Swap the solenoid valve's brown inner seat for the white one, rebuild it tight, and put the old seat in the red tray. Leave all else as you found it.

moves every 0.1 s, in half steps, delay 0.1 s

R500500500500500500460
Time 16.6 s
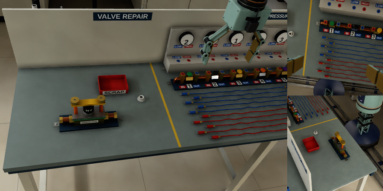C545 R597652458500600500598500522176e617488372

R488502496500510500460
R469504491500526500460
R438506484500536500460
R413508476500540500460
R398510471500540500467
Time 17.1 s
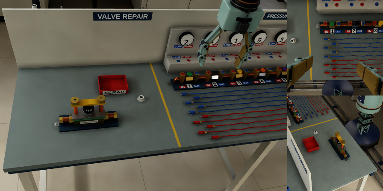C545 R589653455500600500600500503126e614489371

R395512470500538500500
R395510470499538503500
R395510470499538503500
R395510470499538503500
R393512471499538503500
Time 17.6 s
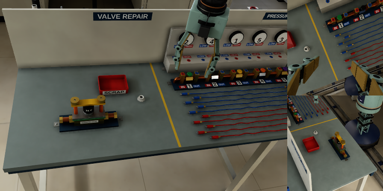C545 R561655447502600500595498467100e599490369

R393512471500540504500
R395510470500540504500
R395508470500538504500
R395510470499538503500
R395512470499540503500
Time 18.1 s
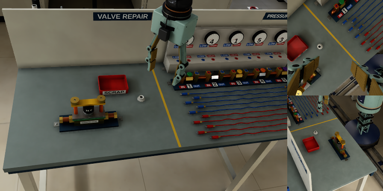C545 R534658439502600500577499436100e584494367

R395512470500540504500
R395510470500538504500
R395510470500538504500
R393512471500538504500
R395512470499538505500
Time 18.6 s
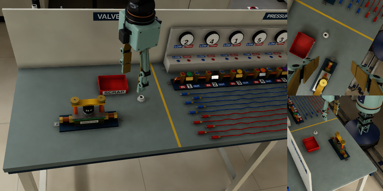C545 R506661431502600500549500413100e568500365

R395512473498538504500
R396510472499540503500
R407510475502540503500
R431508479500538504500
R460504489500528504500
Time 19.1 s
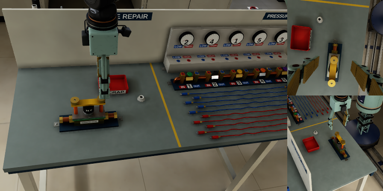C545 R480664424502600500515500401100e552509362

R485502498
hold
R501500502499500503500
hold
hold
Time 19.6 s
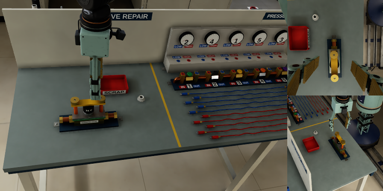C545 R477664423500600500505500400100e550510362

R504508502500510500500
R508520505500526500460
R514542508500538500460
R518562510500542500460
R515564509501542502460
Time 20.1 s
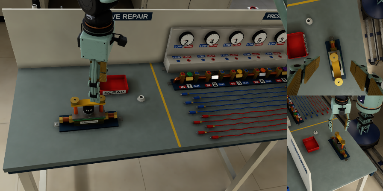C545 R479670424500600500486500401090e549512363

R508550505501542502463
R503530501500540500500
R500520500500540500500
R500510500500530500500
R501502497
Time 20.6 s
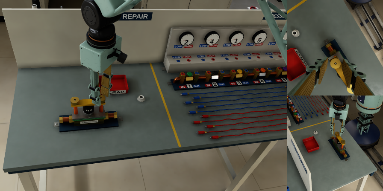C545 R481681425500600499450500413046e546517368

hold
hold
R500500500500500500460
R500500500500500500460
R500500500500500500460
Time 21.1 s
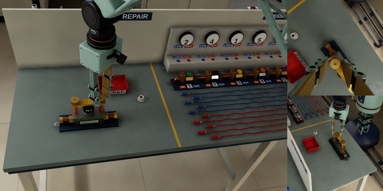C545 R481681425500600500448500415042e546517368

R500500500500500500464
hold
hold
hold
R500500500500478500500
R500500500500446500500
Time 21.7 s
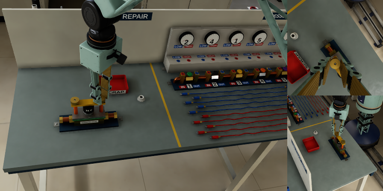C545 R481681425500600500448500415030e546517368

R500500500500422500500
R500500500500416500500
R500500500500414500500
R500500500501414502500
R500500500501414502500
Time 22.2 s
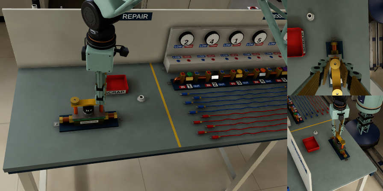C545 R480681425500600500509500400030e546517368

R501500502500416500500
R501500502502416499500
R501500502502416499500
R500500500500414500500
R498500501500414500500
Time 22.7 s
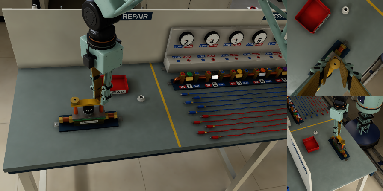C545 R481681425500600500576500435030e546517367

R499500503500416500500
R499500503500416500500
R499500503500416500500
R499500503503416501500
R499500503503414501500
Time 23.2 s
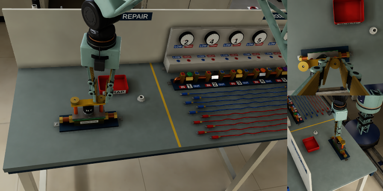C545 R481681425500600499600500507030e546517368

R498500501501414502500
R498500501500414500500
R499500503500416500500
R499500503500416500500
R498500501500416500500
